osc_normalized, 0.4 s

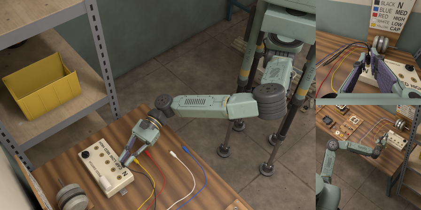R 879 -327 113, 96 -14 -25, -11 -99 12, 11. Camera 1270 64 1042, -54 -34 -77, -49 87 -4

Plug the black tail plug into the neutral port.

[0.126, -0.044, -0.045, 0.117, -0.230, -0.179, 0.99]
